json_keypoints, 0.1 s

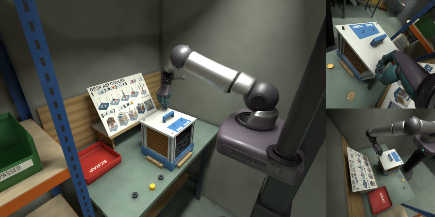R 571 -93 252, 0 -1 -100, -35 94 0, 19, tips 15 29 124, 24 62 125, 6 64 125, -10 43 56, -22 41 51. Base. Camera -22 684 735, 55 -70 -46, -78 -62 1
{"arm": {"points": [571.2, -92.4, 372.4, 577.5, -111.4, 252.5, 563.8, -74.9, 252.3], "thumb": [14.8, 28.9, 124.2], "index": [24.0, 62.1, 125.3], "middle": [5.7, 63.8, 125.1], "ring": [-10.2, 42.9, 55.6], "little": [-22.1, 41.5, 50.7]}, "base": [0.0, 0.0, 0.000]}

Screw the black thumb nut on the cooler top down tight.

{"arm": {"points": [571.0, -93.3, 372.7, 567.6, -104.8, 252.7, 575.2, -82.1, 252.7], "thumb": [18.8, 46.6, 119.1], "index": [22.4, 54.5, 123.4], "middle": [5.6, 56.9, 122.5], "ring": [-10.4, 42.8, 55.6], "little": [-21.5, 41.4, 51.0]}}
